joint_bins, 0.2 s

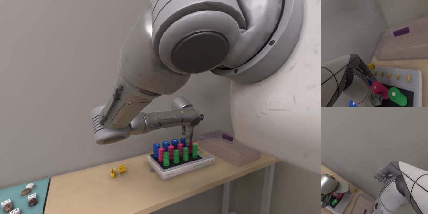R joints 91 72 -46 122 -95 99 -111, 485 -180 530, 0 0 -100, 100 0 0, 104, tips 9 -10 133, 25 112 135, 7 113 135, -11 113 131. L joints 54 21 -74 98 30 -60 47, 592 -108 101, 0 0 -100, -71 70 0, 16, tips 15 -27 134, 17 -70 136, 7 -48 67, -11 -46 61. Torso joints 826. Base. Camera -109 379 466, 88 -42 -21, -43 -90 -2

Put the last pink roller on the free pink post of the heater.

128 128 128 128 128 128 128 255 128 128 128 128 128 128 128 128 128 128 128 128 127 127 128 127 127 129 128 42 128 129 127 128 126 128 128 128 128 128 128 128 128 128 128 128
